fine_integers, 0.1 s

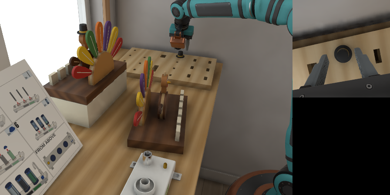R 641 -443 79, 1 -34 -94, -100 -3 0, 52. Base. Camera 395 855 554, 27 -82 -51, -95 -33 3
64093,-44298,7905,20629,-20033,3706,5195,0,0,0

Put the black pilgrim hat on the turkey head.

64089,-44296,5540,20631,-20031,3696,5195,2,1,1
